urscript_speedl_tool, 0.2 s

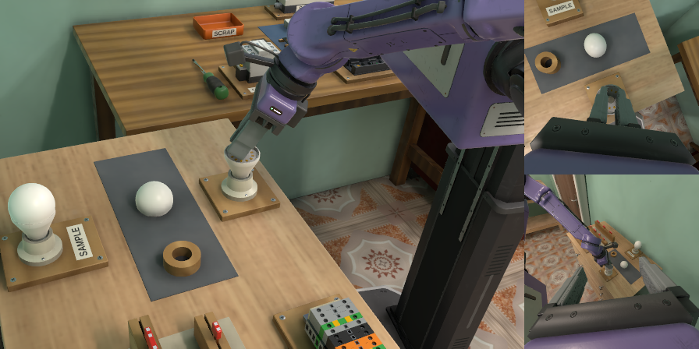R 80 195 970, -23 48 -85, -96 -24 12, 94. L 13 524 748, -45 89 5, 11 0 99, 18. Camera 626, 5 61 79, 100 -9 0

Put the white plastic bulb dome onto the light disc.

speedl(in_tool([0.000, 0.000, 0.000, 0.00, 0.00, 0.00]), a=5) # right
rq_move(0) # right
speedl(in_tool([0.075, -0.013, -0.086, 0.00, 0.00, 0.00]), a=5) # left
rq_move(207) # left
